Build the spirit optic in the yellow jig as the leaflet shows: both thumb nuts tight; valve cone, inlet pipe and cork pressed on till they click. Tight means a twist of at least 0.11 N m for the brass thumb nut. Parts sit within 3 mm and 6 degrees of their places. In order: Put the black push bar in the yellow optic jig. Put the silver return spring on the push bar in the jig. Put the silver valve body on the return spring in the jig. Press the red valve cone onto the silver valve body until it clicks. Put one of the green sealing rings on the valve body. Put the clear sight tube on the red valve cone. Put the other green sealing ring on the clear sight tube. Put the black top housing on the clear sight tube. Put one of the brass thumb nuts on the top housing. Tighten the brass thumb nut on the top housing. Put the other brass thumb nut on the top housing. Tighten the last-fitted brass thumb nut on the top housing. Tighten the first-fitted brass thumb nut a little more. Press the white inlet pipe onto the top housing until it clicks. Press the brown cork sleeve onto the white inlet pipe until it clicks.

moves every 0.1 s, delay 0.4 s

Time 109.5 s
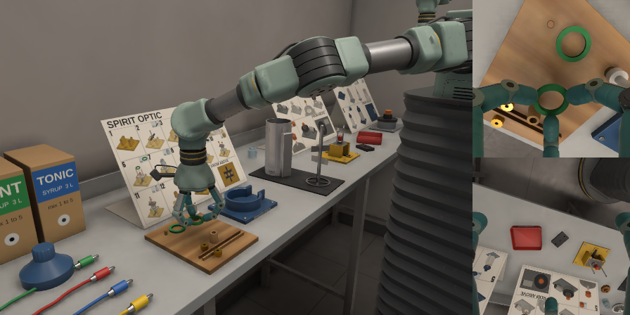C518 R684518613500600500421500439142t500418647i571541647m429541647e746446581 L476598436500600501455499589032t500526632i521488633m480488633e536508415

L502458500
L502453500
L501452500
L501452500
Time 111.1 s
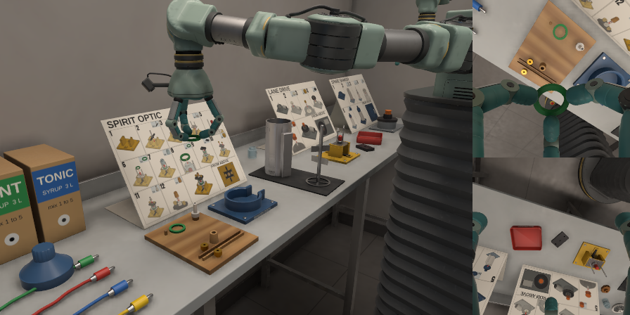C518 R684518613500600500421500439142t500418647i571541647m429541647e746446581 L475543436500600501455499589032t500526632i521488633m480489632e540497408

L502489500
hold
hold
B500500499
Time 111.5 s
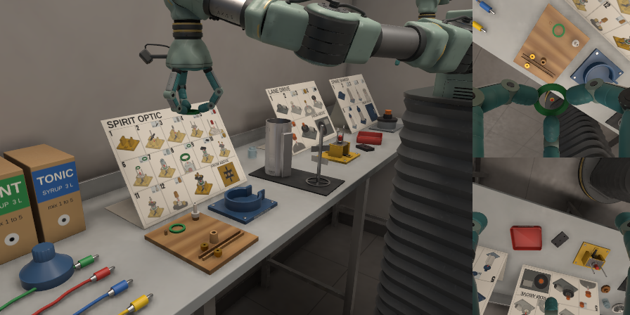C518 R684518613500600500421500439142t500418647i571541647m429541647e746446581 L476531436500600501455499589032t500526632i521488632m480489632e538493411

B502501490
B506503474
L501498501499500500500 B510504457
B514506444
Li499500499 B516506437
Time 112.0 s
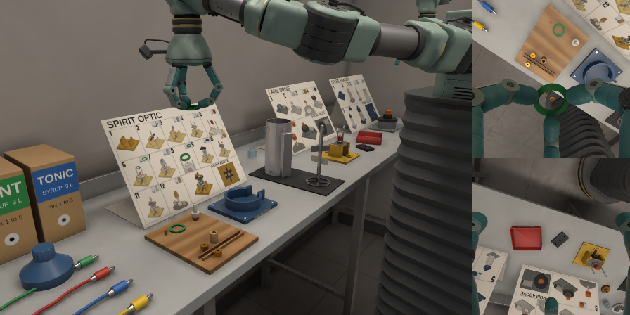C518 R685518613500600500420500440142t500418647i571541647m429541647e747446580 L475530438500600501456499590032t500526632i521488632m480489632e537493412

B516506435
B514506440
Li499500500 B511505451
B508503467
